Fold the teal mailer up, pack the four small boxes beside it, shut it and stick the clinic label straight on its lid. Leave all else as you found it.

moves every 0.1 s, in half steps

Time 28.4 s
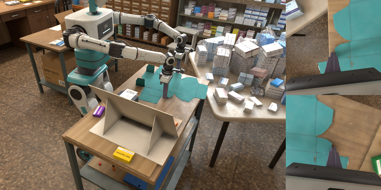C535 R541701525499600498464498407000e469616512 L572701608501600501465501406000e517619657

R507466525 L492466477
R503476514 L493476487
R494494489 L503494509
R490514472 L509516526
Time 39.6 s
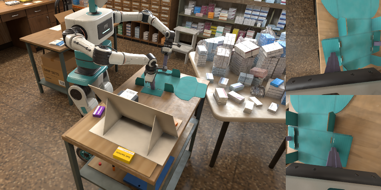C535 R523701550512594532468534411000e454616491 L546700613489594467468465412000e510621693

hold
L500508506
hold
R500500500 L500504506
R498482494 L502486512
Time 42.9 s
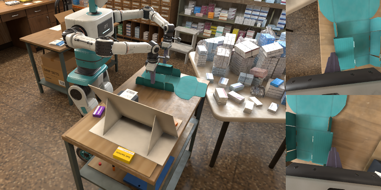C535 R522687546506599516466517407000e456606495 L546687611494599484466483407000e513612687

L500500500498500501500
hold
R499500498 L501500504502500499500
R497500484491500503500 L508500523509500497500
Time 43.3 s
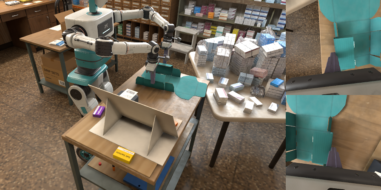C535 R522688545505599515466516407000e456606495 L546688612495599485466484407000e512612687

R491500467481500507500 L517500543519500493500e501482496
R485504457479500507500 L522504556523500492500e499482498
R483504451483500506500 L517508553519498493500e498492505
R489480468503500497500 L496502544508486499500e490494525
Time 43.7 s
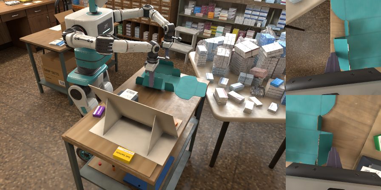C535 R519688536501600503466503406000e457604496 L550688623499600499468498405000e512609687

R498448494525500487500 L471490532495472504500
R503426516541500479500e430496440 L452480532488458508500
R509420533548500474500e432504446 L440478534487450511500
R520440569532500478500 L435482527487444511500
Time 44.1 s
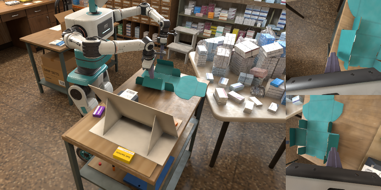C535 R520672541518593532469536412000e443603484 L539684630496599489501489401000e506608701

R531468606512502485500 L435488515488442508500
R537488627501502491500 L441498502496440506500
R539498628500502489500e567486563 L445504488503440503500
R538516620500502489500e565492568 L446510474507440502500
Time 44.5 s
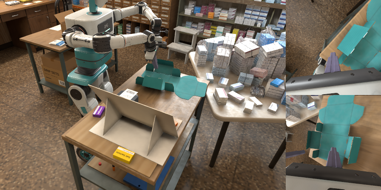C535 R529671571526591533471540413000e458601497 L524684629500599487550488414000e501609709

R535536611500502489500e561504570 L444514469509438501500
R528574584e550526559 L444514467509438501500
R521606552e539550544 L446514466507438502500
R516610526e528560530 L447516464507438502500
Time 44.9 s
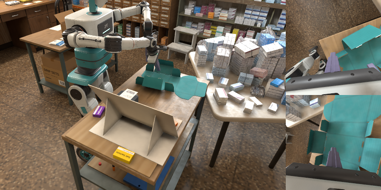C535 R534687585529590533472541413000e466606507 L514687622504600493580493441000e505607702

R511600513e515552518 L448520467507442502500
R504582505e508540512 L460532476504456501500
R501564502 L476544485503474501500
R502546499 L489542493500488500500
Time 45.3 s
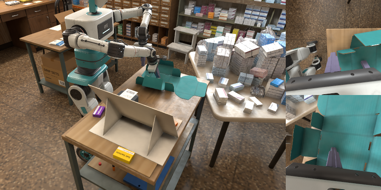C535 R535702586530589534472542414000e468616510 L506696618505600498594494465000e511610691

R501540497500500500500 L497532499500496500500e505506490
R501542497 L502518499e502502495
hold
hold
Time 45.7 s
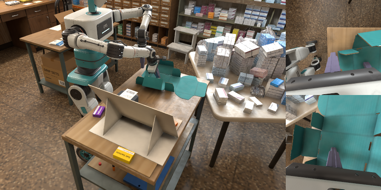C535 R535702586530589535472543414000e468617510 L505698617505600498594494466000e511610690

hold
L504502501
hold
L506504500
L509504501
L509504501
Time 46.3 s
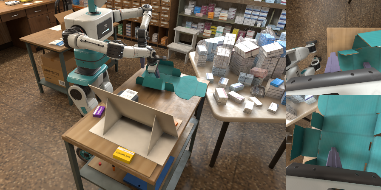C535 R535702586530589535472543414000e468617510 L506698618505600498594494466000e511610691

hold
hold
L523502498
L537500496
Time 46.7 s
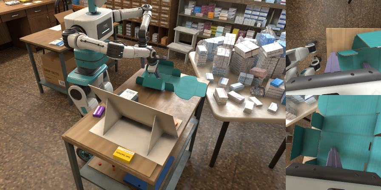C535 R535702586530589535472543414000e468617510 L507698618505600498594494466000e511610691

R501544497 L532492495
L524482496
L531472493
L536468489
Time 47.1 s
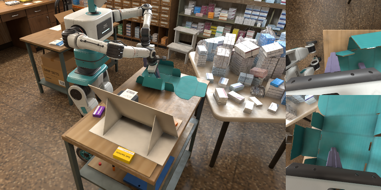C535 R535702586530589535472543414000e468617510 L511694617504600499594496465000e511609691

R499544498 L544468487
L547472483
L551480482
L551488482
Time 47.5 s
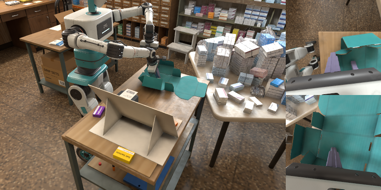C535 R535702586530589535473543414000e468617510 L518687614504600499594496466000e511606689

L553496483
L553504483
L552512484e507498478
L548514485500500500510
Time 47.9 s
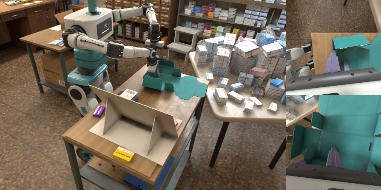C535 R535702586530589535473543414000e468617510 L528685611504600498594495466000e513606685

L536502487501500502509
L524486489501500504540
L534464482501500502540
L551456476501500502540
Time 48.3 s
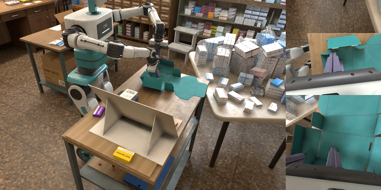C535 R535702586530589535472543414000e468617510 L534681607503600499594497466008e514604680

L577476471500500500540
L597504468499500496540
L604522470499502496540
L601530473500504500540
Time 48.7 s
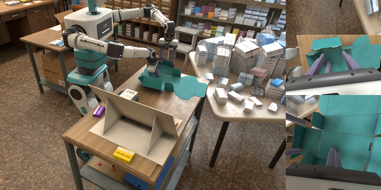C535 R535702586530589535472543414000e468616510 L552679601503600498594496465086e516606668

L579550483503504508540
L554568491505504515523
L530574496505504515500
L510568499503502509500
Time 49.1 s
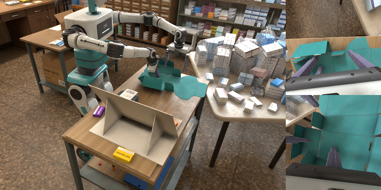C535 R535702586530589535472543414000e468616510 L564691598494600502592506462128e516615650

L491548505504500505500
L478522510
L478500510
L484488508501498502500
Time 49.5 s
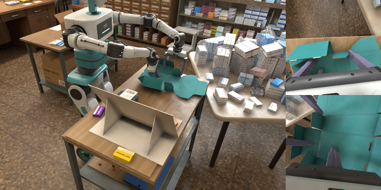C535 R535702586530589535472543414000e468616510 L561695599493600503593507463128e517616654

L479482507501498504500
L473478507502496506500
L466476512503494508500
L462480511503492508500
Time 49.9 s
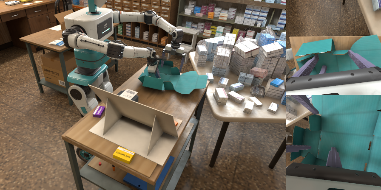C535 R535702586530589535472543414000e468616510 L557689600494600502594507466128e517613658

L457486509503488508500
L456492507505484509500e498484518
L454498508505482509500e499488515
L454506508505482509500e499496515
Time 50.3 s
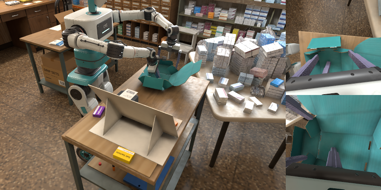C535 R535702586530589535473543414000e468616510 L549684601494600502597507476128e517608664

L457512511504486511500e498496513
L462518513e499504515
L465522515
L469528515
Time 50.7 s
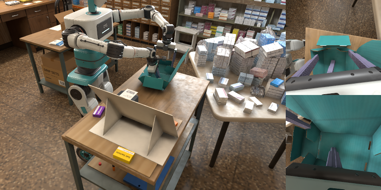C535 R535702586530589535473543414000e468617510 L541683603493600502598507482128e516607669

L479528512
L492524507504500511500
hold
hold
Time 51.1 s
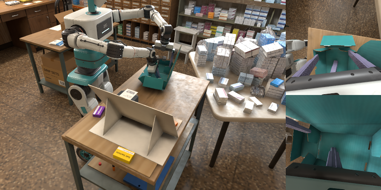C535 R535702586531589535473543414000e468617510 L538684604492600503598508482127e516607670

R496530495 L496526506502498512500
R490512489 L491528505503496514500
R480476480497498503500 L487528507505496513500
R466442470 L486528509
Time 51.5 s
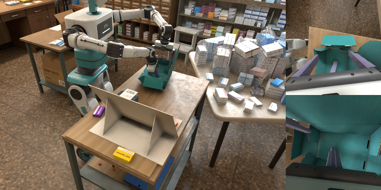C535 R533700584529589534473542413000e467615508 L537684604491600503598510484127e516607670

R448424474497498503500 L488528508
R421438475492498507500
R403458477489498510500e465444468
R393476474488498513500e468452475
